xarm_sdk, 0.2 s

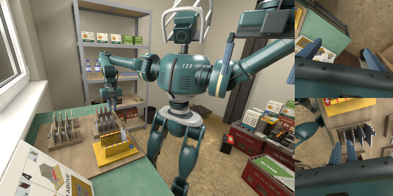R 319 -264 1016, -2 2 -100, 92 -40 -3, 15. L 371 309 1307, 0 0 -100, 0 100 0, 110. Base. Camera 755 288 1350, -76 -54 -36, -59 80 5
right.set_servo_cartesian([318.7, -264.4, 1015.6, -178.5, -0.5, 66.7])
right.set_gripper_position(120)
left.set_servo_cartesian([371.4, 308.6, 1306.5, -180.0, 0.0, -179.9])
left.set_gripper_position(850)
base.move(0.0, 0.0, 0.0)

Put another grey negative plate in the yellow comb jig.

right.set_servo_cartesian([316.9, -269.8, 975.6, -178.6, 0.0, 66.7])
left.set_servo_cartesian([372.0, 309.0, 1306.2, -180.0, 0.0, -179.9])
base.move(-0.2, -0.1, 0.0)
